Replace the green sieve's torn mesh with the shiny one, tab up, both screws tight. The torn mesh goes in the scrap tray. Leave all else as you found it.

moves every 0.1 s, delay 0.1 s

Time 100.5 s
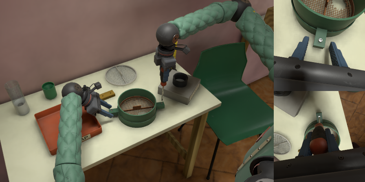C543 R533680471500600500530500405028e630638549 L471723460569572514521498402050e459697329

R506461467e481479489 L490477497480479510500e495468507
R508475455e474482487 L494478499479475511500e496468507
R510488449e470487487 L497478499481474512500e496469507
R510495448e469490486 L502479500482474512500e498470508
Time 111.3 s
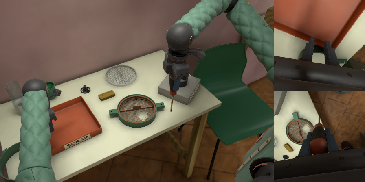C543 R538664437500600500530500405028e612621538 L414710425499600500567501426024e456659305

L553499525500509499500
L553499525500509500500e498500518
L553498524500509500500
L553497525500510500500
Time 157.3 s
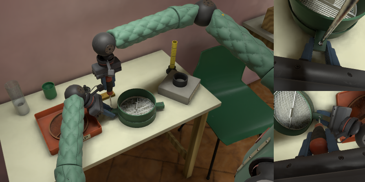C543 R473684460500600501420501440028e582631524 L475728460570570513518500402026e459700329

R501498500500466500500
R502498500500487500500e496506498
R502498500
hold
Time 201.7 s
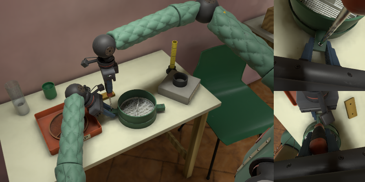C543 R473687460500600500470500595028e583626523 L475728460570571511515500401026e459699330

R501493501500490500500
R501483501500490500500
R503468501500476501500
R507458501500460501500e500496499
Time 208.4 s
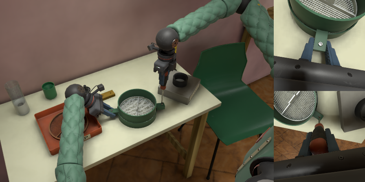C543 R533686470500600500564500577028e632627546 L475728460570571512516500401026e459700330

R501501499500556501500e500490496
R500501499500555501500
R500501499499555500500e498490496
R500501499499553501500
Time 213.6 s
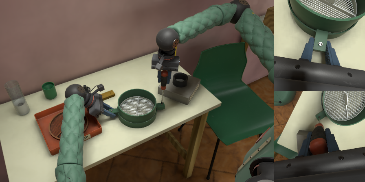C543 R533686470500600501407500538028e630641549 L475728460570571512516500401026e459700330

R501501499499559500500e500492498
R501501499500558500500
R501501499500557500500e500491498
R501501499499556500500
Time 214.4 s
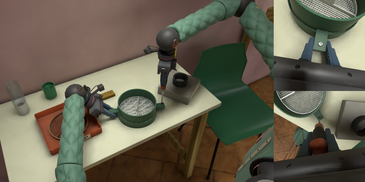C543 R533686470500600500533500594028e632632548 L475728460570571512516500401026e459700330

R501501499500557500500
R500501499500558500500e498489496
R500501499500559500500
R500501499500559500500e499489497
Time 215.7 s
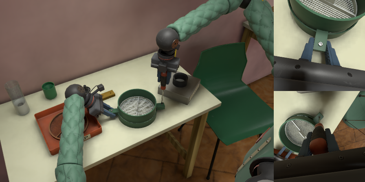C543 R533686470500600500592500461028e634619544 L475728460570571512516500401026e459700330

R501495500499457500500e495514504
R501498500499446500500e494517505
R501499499500444500500
R502499499500443500500
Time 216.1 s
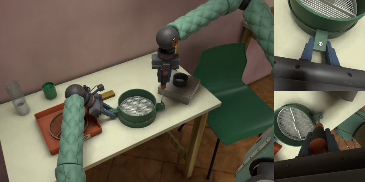C543 R532685470500600499599500510028e634623545 L475728460570571512516500401026e459700330

R502499499500443500500e494517504
R501498499500442500500
R501498499500443500500
R501499499500442500500e493517503
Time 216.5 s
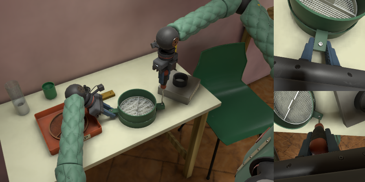C543 R533685470500600500562500579028e632629547 L475728460570571512516500401026e459700330

R501499500500443500500
R501498500500443500500e493515502
R501498500500442500500
R502499499500443500500e494515502
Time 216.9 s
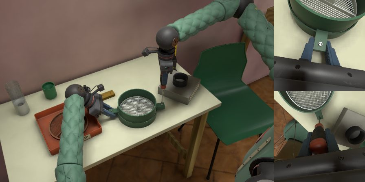C543 R533685470501600500486500599028e631634548 L475728460570571512516500401026e459700330

R502499499500443500500
R501499500500442500500e494515502
R500499500500443500500
R501498500500443500500e495514502
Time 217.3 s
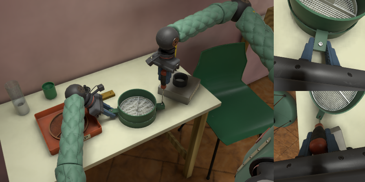C543 R533685470501600500418501558028e630640549 L475728460570571512516500401026e459700330

R501499499500443500500
R501498499500442500500e494514501
R501499499500444500500
R501498500500443500500e495514501
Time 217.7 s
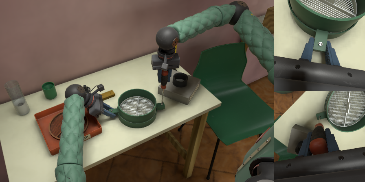C543 R533685470501600500402501481028e628644550 L475728460570571512516500401026e459700330

R500499499500443500500
R500498499500443500500e495513501
R501499499500446500500
R501503500500465500500
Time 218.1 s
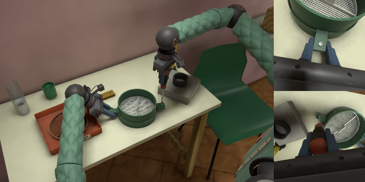C543 R533685470500600501446501416028e627649550 L475728460570571512516500401026e459700330

R501506499499489500500
R501504500500520500500e499502500
R501502499500543500500e499495499
R501501499500554500500
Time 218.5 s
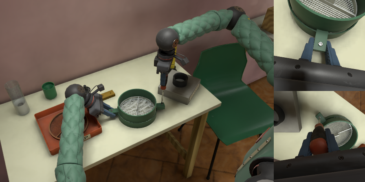C543 R533686470500600500463500407028e627651550 L475728460570571512516500401026e459700330

R501501499500558500500e500493499
R502501500500558500500
R502501499500559500500e500494499
R502501499500558500500
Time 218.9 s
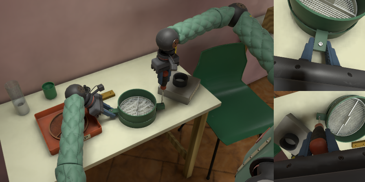C543 R533686470500600501408500460028e628646550 L475728460570571512517500401026e459700330

R501501499500558500500e500492499
R501501499499558500500
R501501499499558500500e500492498
R501501499499557500500
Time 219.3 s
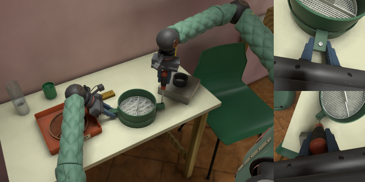C543 R533686470500600500408500539028e629642549 L475728460570571512516500401026e459700330

R501501499499557500500
R501501499500559500500e499492498
R501501498500559500500
R501501498499557500500e500491498
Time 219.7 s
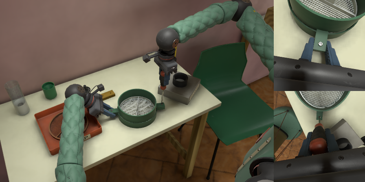C543 R533686470500600500464500593028e631638549 L475728460570571512516500401026e459700330

R501501499499557500500
R501501499499557500500
R500501499499558500500e499493498
R500501499499558500500
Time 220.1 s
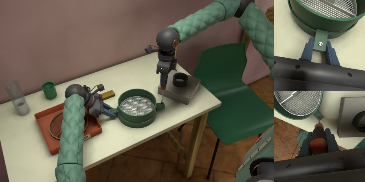C543 R533686470500600500551500586028e632631548 L475728460570571512516500401026e459700330

R501501499500558500500e499490497
R501501499500559501500
R501501499500559500500e499488496
R500501499500559500500
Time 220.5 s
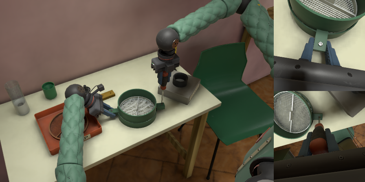C543 R533686470500600500595500532028e633627547 L475728460570571512516500401026e459700330

R500501499500554500500
R501501499500536501500
R501501500499514501500
hold
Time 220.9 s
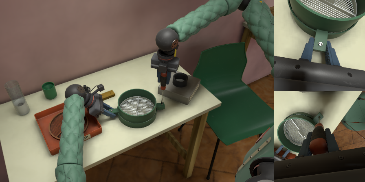C543 R533686470500600501593500462028e633622545 L475728460570571512517500401026e459700330

hold
R501497499
R501494499500497501500
R501493499500478500500e496504501
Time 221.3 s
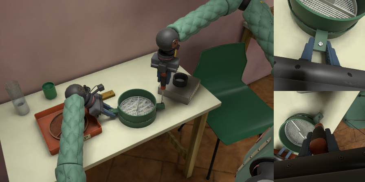C543 R533686470500600500592500461028e633622545 L475728460570571512516500401026e459700330

R501495499500457500500e494510502
R501498499500445500500e493516504
R501499499500443500500
R502498499500443500500e493518504
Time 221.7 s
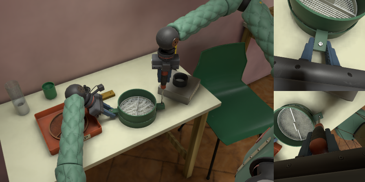C543 R532685470500600500600500510028e633625546 L475728460570571512517500401026e459700330

R502499499500443500500
R502498499500442500500e494516503
R501499500500443500500
R501498500500444500500e493515502
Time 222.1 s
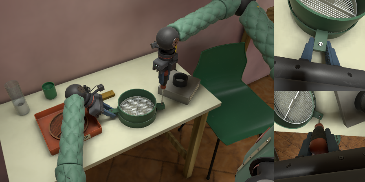C543 R533685470500600500553500585028e632632548 L475728460570571512516500401026e459700330

R501499500500443500500
R501498499500442500500e493515502
R501499499500443500500
R501499499500443500500e493516502
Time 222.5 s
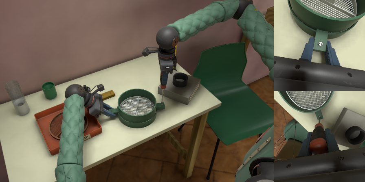C543 R533685470500600499486501599028e631636549 L475728460570571512516500401026e459700330

R501499500500444500500
R501498500500443500500e494512501
R501499500500442500500
R501498499500443501500
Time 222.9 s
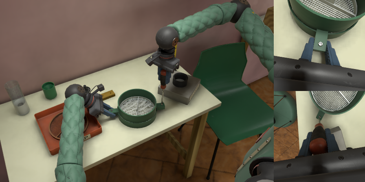C543 R533685470501600500413501549028e629642549 L475728460570571512516500401026e459700330

R501499499500443501500e494516501
R501499500500443500500
R501499500500442500500e494512500
R501499499500443500500
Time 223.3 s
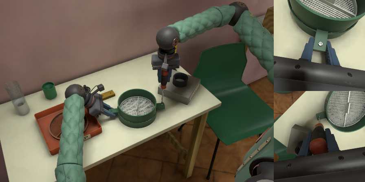C543 R533685470500600500402500481028e628646550 L475728460570571512516500401026e459700330

R501498499500443500500
R501498499500444500500e494513500
R500499499500446500500
R500502499500466501500
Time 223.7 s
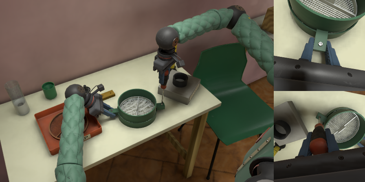C543 R533685470501600500446501416028e627650550 L475728460570571512517500401026e459700330

R501506499500489501500
R502505500500520500500
R501502500500543500500e501495500
R501501500500554500500
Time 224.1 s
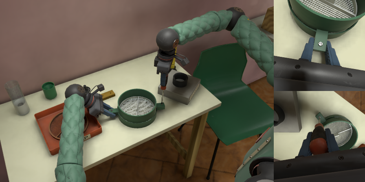C543 R533686470500600501463501407028e627652550 L475728460570571512516500401026e459700330

R501501499500558500500
R501501499500557500500e499495499
R501501499500558500500
R501501499500557500500e500492499
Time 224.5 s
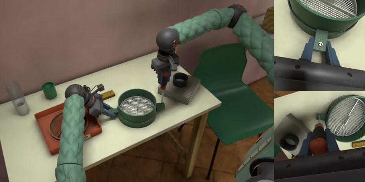C543 R533686470500600501408500460028e628648550 L475728460570571512516500401026e459700330

R502501499500558500500
R501501499499559500500
R501501499499558500500e499494498
R501501499499557500500
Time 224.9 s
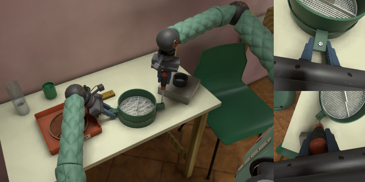C543 R533686470500600500408500539028e629644550 L475728460570571512517500401026e459700330

R501501498500557500500e500492499
R501501498500558500500
R501501499499558500500e500492498
R501501499499559500500
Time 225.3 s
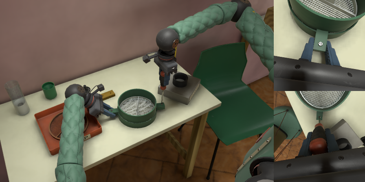C543 R533686470500600500463500593028e630639549 L475728460570571512516500401026e459700330

R501501499499558500500
R501501498500558500500e499492498
R501501499499559500500
R501501499499558500500e500490497
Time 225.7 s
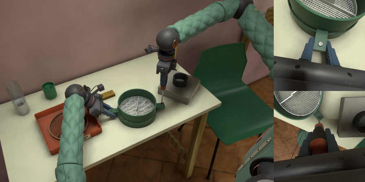C543 R533687470500600500543500590028e631634548 L475728460570571512516500401026e459700330

R500501499499557500500
R500501499500558500500
R500501499500558500500e498491497
R501501499500558501500
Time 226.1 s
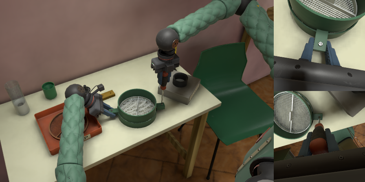C543 R533687470500600500595500531028e632629547 L475728460570571512517500401026e459700330

R501501499500555501500
R501501499500536501500e498496498
hold
hold
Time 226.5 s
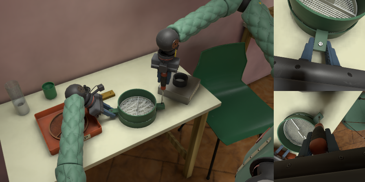C543 R533687470500600500593500464028e633624546 L475728460570571512517500401026e459700330

R501501499499501500500
hold
hold
R501497499
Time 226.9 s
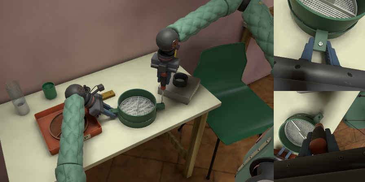C543 R533687470500600500592500461028e633624546 L475728460570571512516500401026e459700330

R501494499500497500500
R501493499500478500500
R501495499500457501500e495512503
R501498499499445500500e494516504
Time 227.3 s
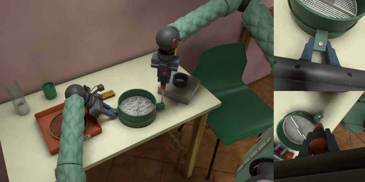C543 R532685470500600500598500480028e633624546 L475728460570571512517500401026e459700330

R502499499500443500500
R502499500500443500500e493518503
R501498500500443500500
R501498499500443500500e493516503
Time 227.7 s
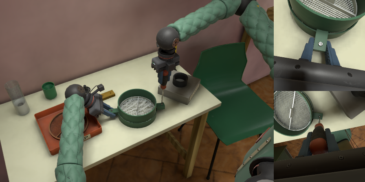C543 R533685470500600499582501557028e632630547 L475728460570570512516500401026e459700330

R501499499500443500500
R501499499500444500500e493515502
R501499500500443500500
R501498500500443500500e494515502
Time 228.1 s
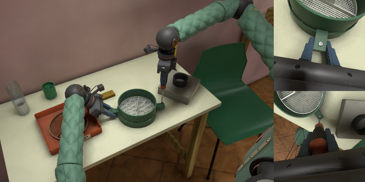C543 R533685470500600499516501599028e631635548 L475728460570571512516500401026e459700330

R502498500500443500500
R502499499500442500500e493514501
R501499499500443500500
R500499499500442500500
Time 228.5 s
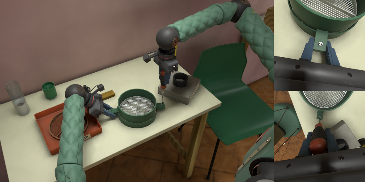C543 R533685470501600500439501579028e630640549 L475728460570571512516500401026e459700330

R501499500500443500500e494514501
R501499500500443501500
R501498500500443501500
R501498499500442500500e494515501
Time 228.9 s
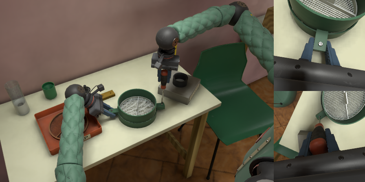C543 R533685470500600500401500511028e629645550 L475728460570571512516500401026e459700330

R501498499500443500500
R500498499500442500500e494512500
R501499499500442500500
R501499499500444500500e495511500
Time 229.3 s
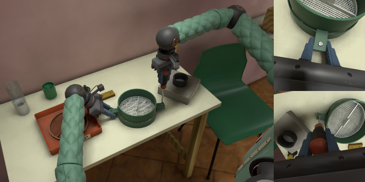C543 R533685470501600500424501435028e627649550 L475728460570571512516500401026e459700330

R501499499500447501500
R501502500500466500500
R501506500500489500500
R501505500500520500500
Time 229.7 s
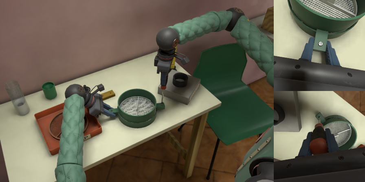C543 R533686470500600500473501404028e626653550 L475728460570571512517500401026e459700330

R501502499500543500500e500497500
R501501499500554500500
R501501499500558500500
R501501499500559500500e499495499
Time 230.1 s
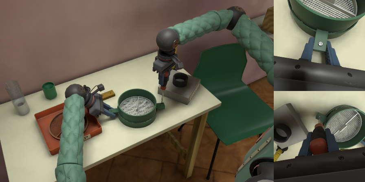C543 R533687470500600501425500434028e627651550 L475728460570571512517500401026e459700330

R501501499499558500500
R501501499499558500500e502493500
R501501499500558500500
R501501499500557500500
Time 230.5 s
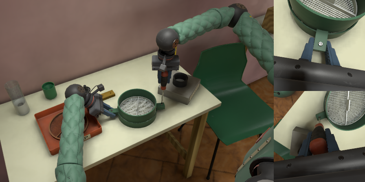C543 R533687470500600500400500509028e628647550 L475728460570571512516500401026e459700330

R501501499500558500500e500494499
R501501499499558500500
R501501499500559500500e500493499
R501501498500558500500
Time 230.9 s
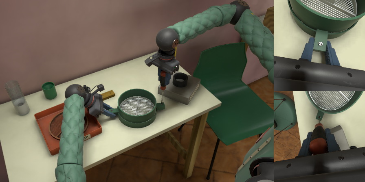C543 R533687470500600500437500578028e629643550 L475728460570571512516500401026e459700330

R501501498500559500500e499491498
R501501499499558500500
R501501499499558500500e500492498
R501501499499558500500
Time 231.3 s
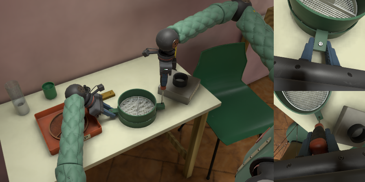C543 R533687470500600500514500599028e630638549 L475728460570571512516500401026e459700330

R501501498500558500500e499492498
R501501499500557500500
R500501499500558500500e500490498
R500501499499558500500
